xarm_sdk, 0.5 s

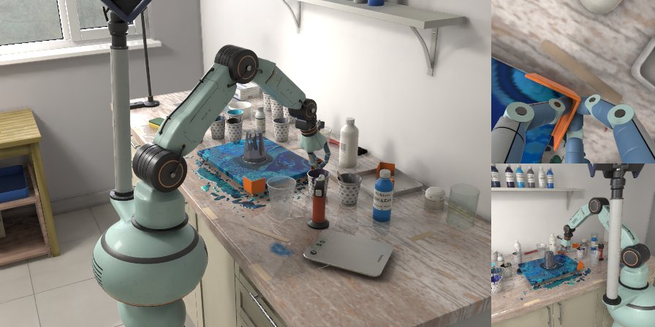R 626 139 967, 35 5 -93, 6 -100 -3, 0, tips 0 -8 145, 6 4 145, -4 5 145. Base. Camera -422 -1382 1800, 40 82 -41, 89 -45 -2
arm.set_servo_cartesian([626.4, 139.4, 967.1, -177.9, -20.7, 2.7])
arm.set_gripper_position(0)
arm.move_thumb(0.0, -8.1, 144.6)
arm.move_index(5.6, 4.3, 145.4)
arm.move_middle(-4.1, 4.8, 144.6)
base.move(0.0, 0.0, 0.0)

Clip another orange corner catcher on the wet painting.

arm.set_servo_cartesian([627.4, 138.7, 942.9, -178.2, -19.6, 2.8])
arm.set_gripper_position(136)
arm.move_thumb(0.0, 11.9, 132.5)
arm.move_index(-20.5, -11.3, 123.7)
arm.move_middle(20.0, -11.8, 123.3)
base.move(-0.1, 0.0, 0.0)
